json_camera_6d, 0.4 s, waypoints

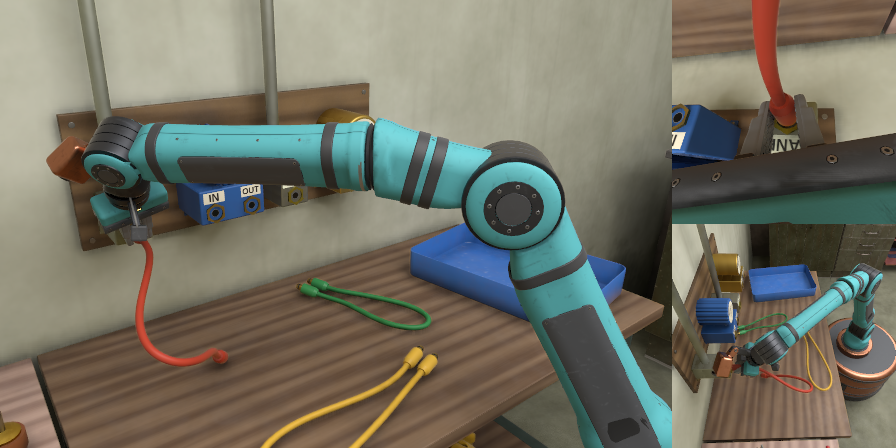R -354 18 990, -18 54 82, -80 40 -44, 24. Camera 1392, -1 -93 -37
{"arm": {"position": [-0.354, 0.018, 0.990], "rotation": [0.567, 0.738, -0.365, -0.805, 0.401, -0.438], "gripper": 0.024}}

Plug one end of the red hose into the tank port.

{"arm": {"position": [-0.363, 0.014, 1.002], "rotation": [0.565, 0.751, -0.342, -0.803, 0.404, -0.439], "gripper": 0.001}}
